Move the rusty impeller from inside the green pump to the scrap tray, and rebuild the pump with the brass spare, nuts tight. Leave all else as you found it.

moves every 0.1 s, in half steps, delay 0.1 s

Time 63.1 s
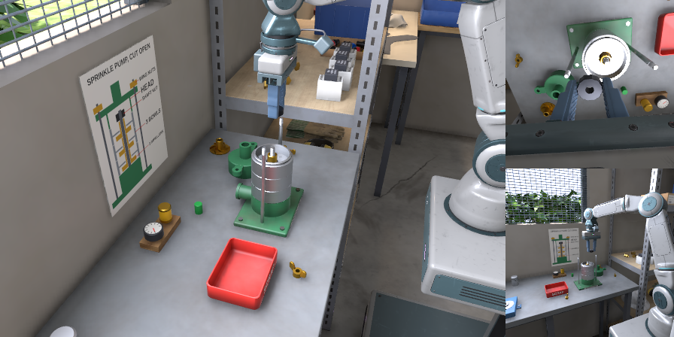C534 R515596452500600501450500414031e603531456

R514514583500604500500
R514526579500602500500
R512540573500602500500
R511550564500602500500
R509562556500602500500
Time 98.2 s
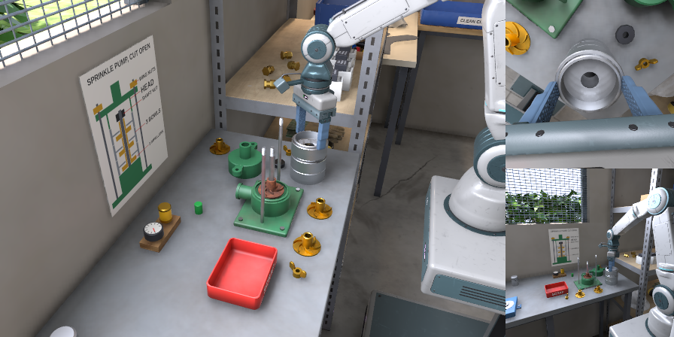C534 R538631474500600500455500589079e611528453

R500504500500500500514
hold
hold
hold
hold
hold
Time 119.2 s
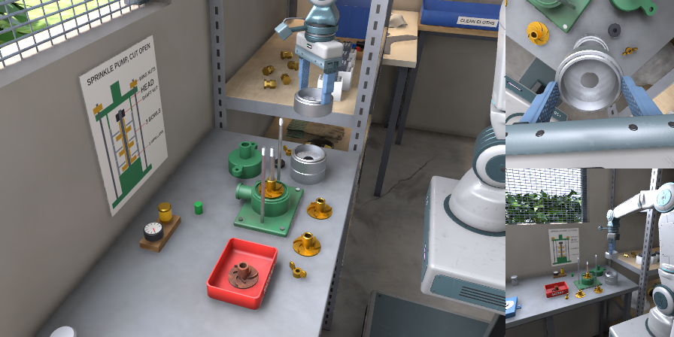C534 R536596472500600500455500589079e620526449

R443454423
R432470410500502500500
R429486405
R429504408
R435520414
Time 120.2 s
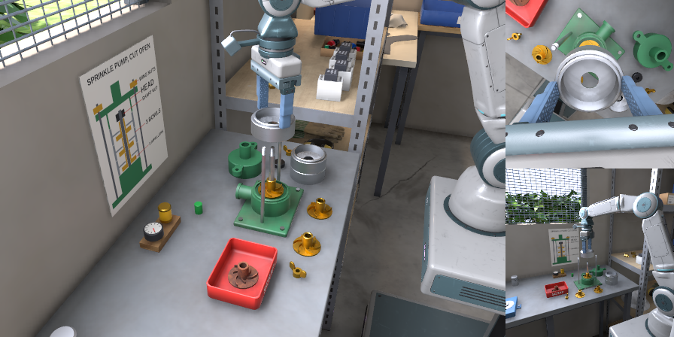C534 R512597441500600500456500590079e599532448

hold
R501500502
hold
R501508502
R500524500
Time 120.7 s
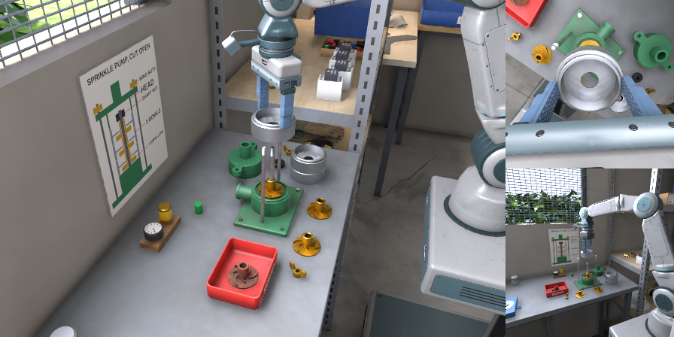C534 R512597441500600500456500590079e600532448

R500538500
R500540500
R501536502e495502510
R501534502
R501544502
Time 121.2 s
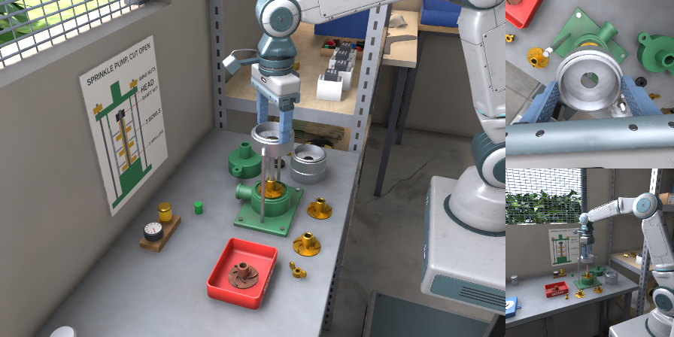C534 R512607441500600500456500590079e598532449

R502560499
R501574497
R500580500
R500578500
R500574500
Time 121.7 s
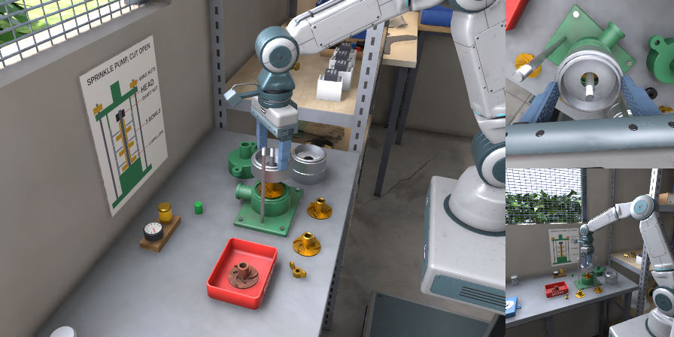C534 R513625441500600500456500590079e594534450

R500560500
R503542501
R501522502
R500508500
R500502500
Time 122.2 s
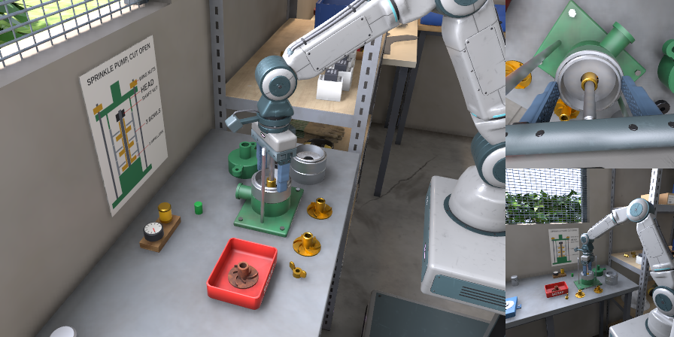C534 R513635441500600500456500590079e590536451

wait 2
R500504500500502500514
hold
R500502500500500500500
hold
R500488500
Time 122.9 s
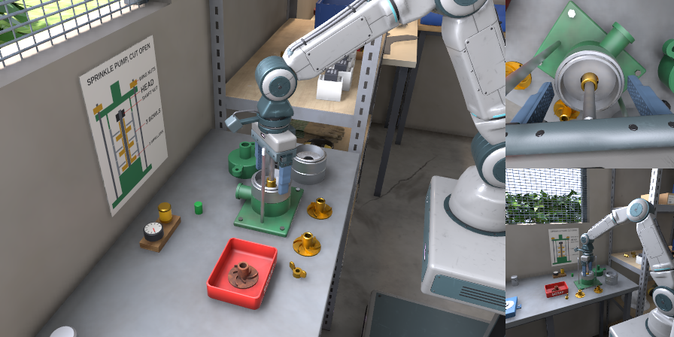C534 R513635441500600500456500590093e590536451

R500466500
R500434500
R502404499500502500500
R506390491500506500488
R514394477500510500500
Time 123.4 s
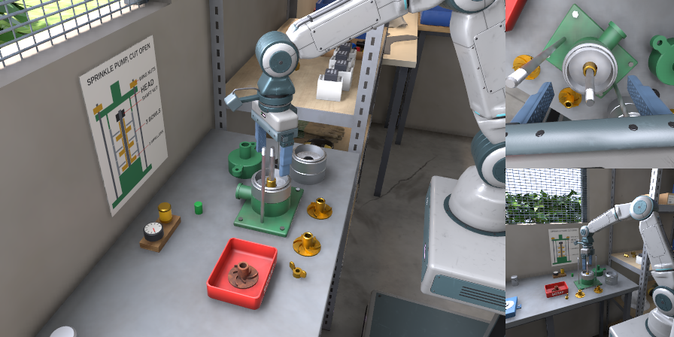C534 R513617440500600500458500591088e597533450

R528422454500514500476
R539460431500516500500
R548504418499516498481
R549542416499518498500
R544570423500520500495
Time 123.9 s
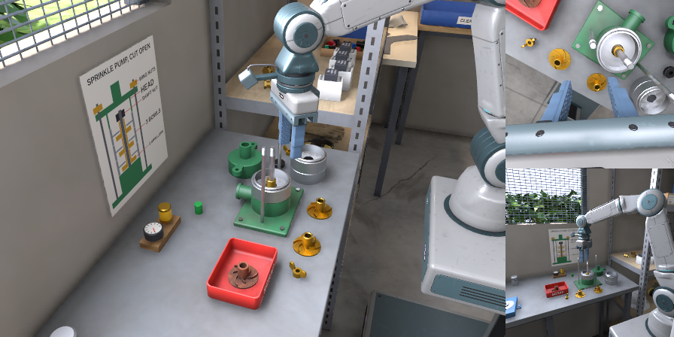C534 R523611424500600500470500596045e605529444

R538588432500520500500
R532600445500518500500
R524608459499516498500
R515598474500514500500
R508578486500510500500
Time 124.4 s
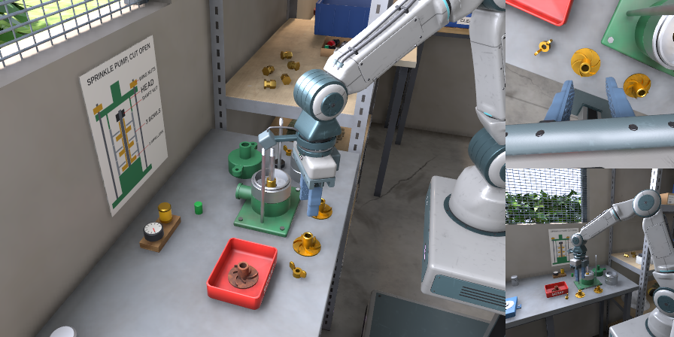C534 R530635411500600500486500599040e599531440

R503550493500506500500
R502522499
hold
hold
hold
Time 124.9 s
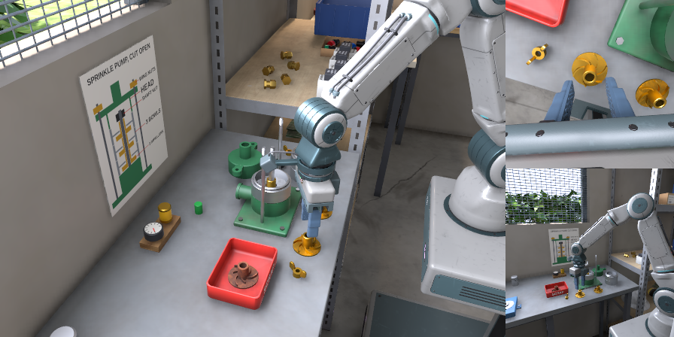C534 R531642410500600501488500599040e596533439

R498512501
R498526501
R498538501
R500540500
R500534500
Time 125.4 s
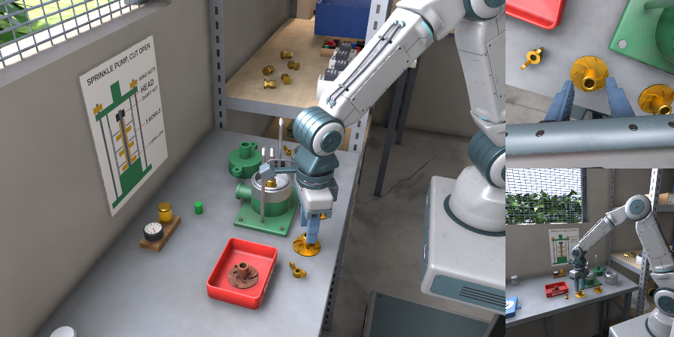C534 R530648410500600500488500599040e593535439

R500526500
R500514500
hold
hold
R500498500498500501460
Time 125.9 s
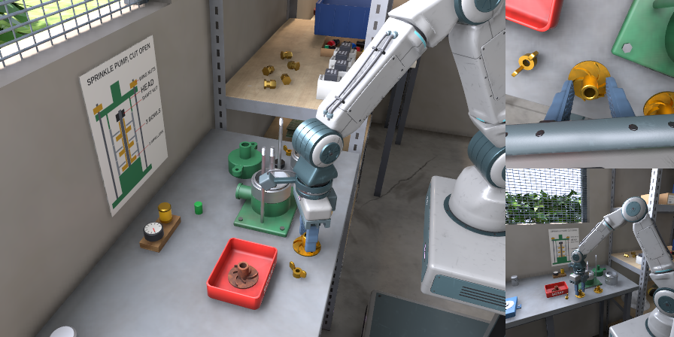C534 R530652410500600500488500599040e591536439

hold
hold
R500500500
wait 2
R500480500
R500458500
R500426500500498500500
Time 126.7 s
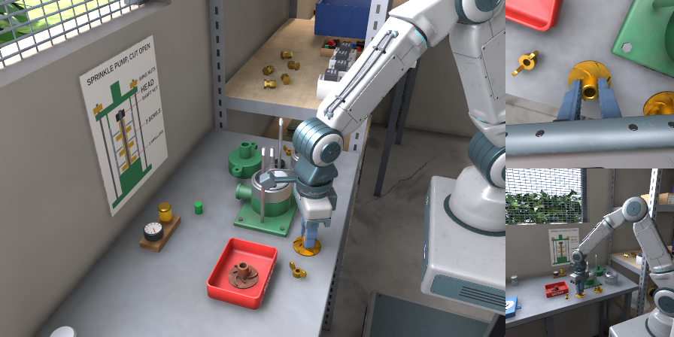C534 R530649410500600500488500599020e593534439

R499408503500496500500
R495394508500492500500
R495392515500488500500
R489394521500484500500
R485398528500484500500
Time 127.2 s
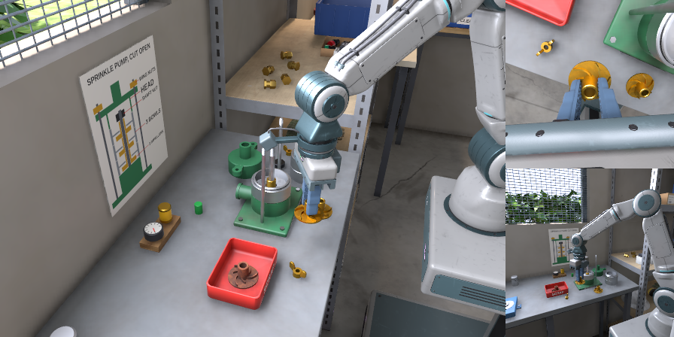C534 R529625412500600500482500598020e605529441

R478402537502484499500
R475406546502484499500
R468412555500484500500
R464422563500484500500
R460438572500486500500
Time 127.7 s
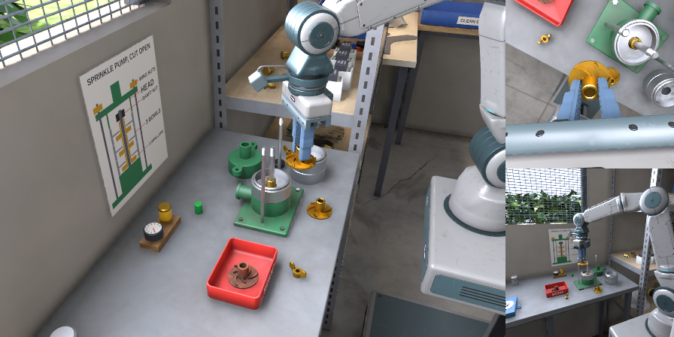C534 R523601423500600500468500595020e607529444

R456456577500486500500
R459486570500488500500
R467516556501490502500
R479536534501492502500
R490540518
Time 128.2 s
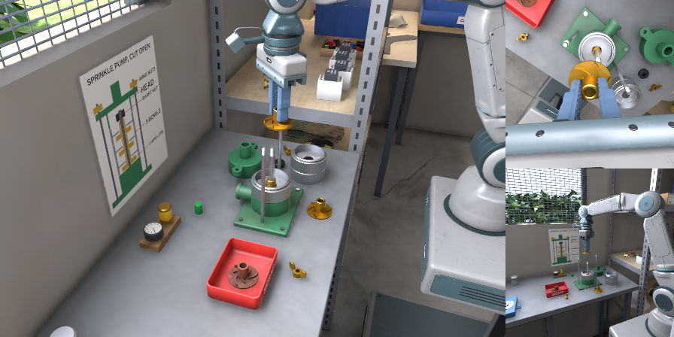C534 R513597440500600500458500591020e600531448

R497528507500498500500
hold
hold
hold
R499516498
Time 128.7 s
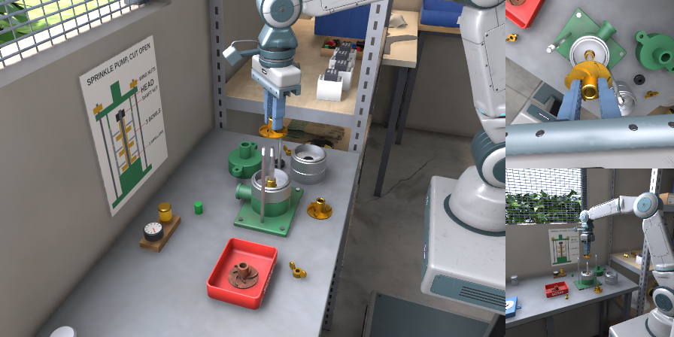C534 R513601441500600500456500590020e599532449

R499534498
R500542500
R500538500
R502536499
R500540500
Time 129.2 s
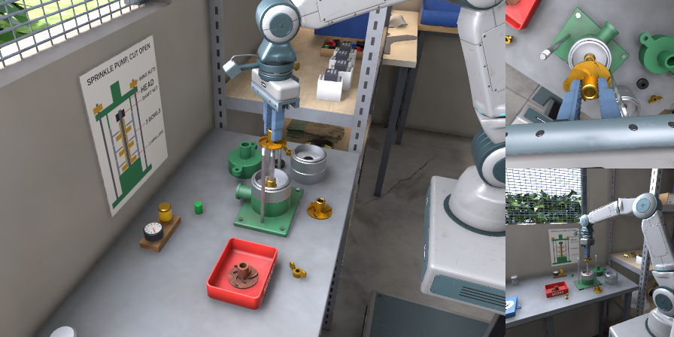C534 R512609441500600500456500590020e598532449

R501552502
R501566502
R500572500
R500568500
R500552500
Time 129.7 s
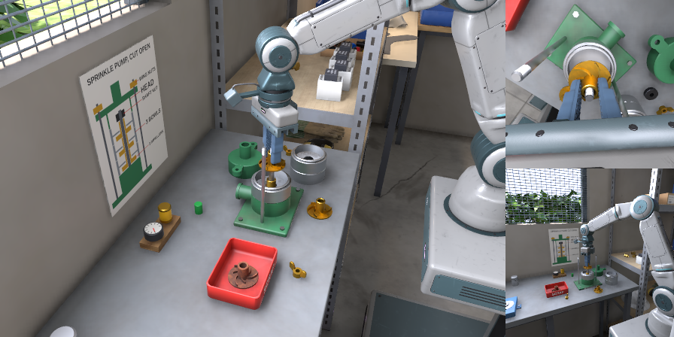C534 R513625441500600500456500590020e593535450

R500534500
hold
R500504500
hold
hold
R500502500500500500520
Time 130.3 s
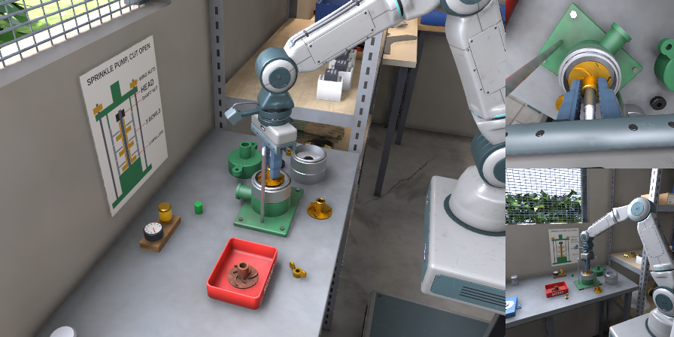C534 R513631441500600500456500590020e592535450

hold
hold
hold
R501488502
R501468502
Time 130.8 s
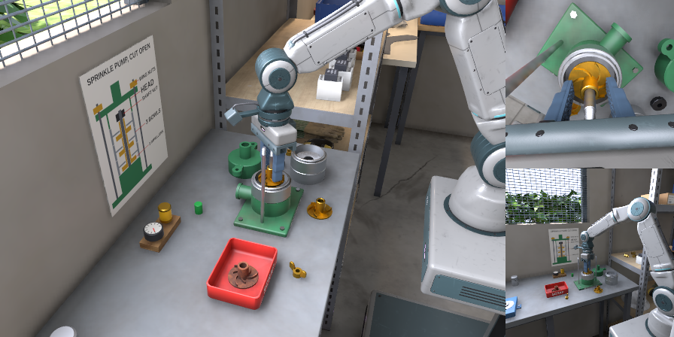C534 R513630441500600500456500590040e592535450

R500438500
R500410500
R503392501500500500507
R506386506
R515400517500498500516
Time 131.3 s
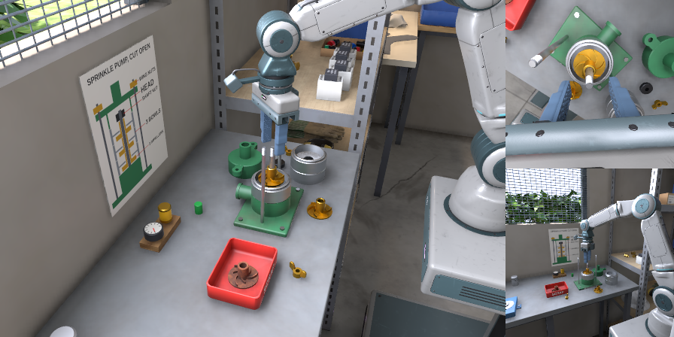C534 R513608441499600500456500590047e599532449

R525424532
R538462549499500498521
R547502565
R553540573502500499523
R553564573
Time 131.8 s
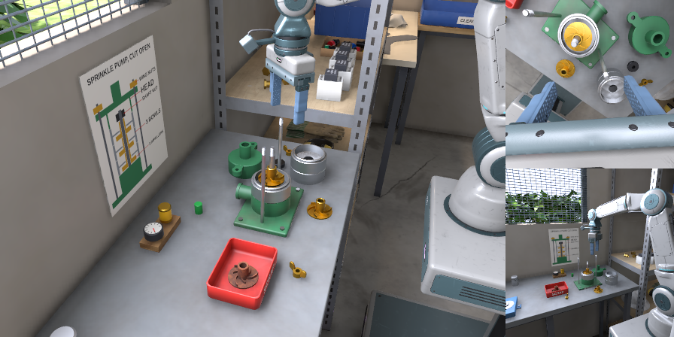C534 R523602454500600500456500590107e609528450

R549576568
R546584563
R544586560
R541590555
R533582545
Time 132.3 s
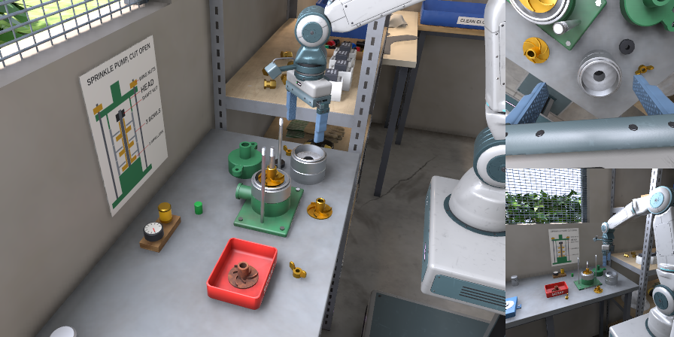C534 R534623470500600500456500590107e612528452

R525566532500498500500
R514542519
hold
R501504502
hold
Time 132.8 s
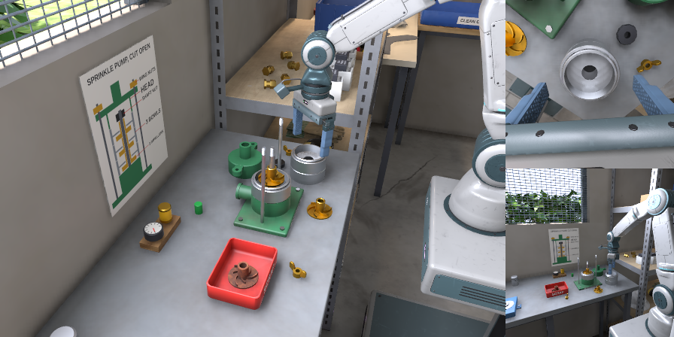C534 R538632474500600500455500589107e610528455

hold
R499514498
R499530498
R500544500
R500548500
R500542500
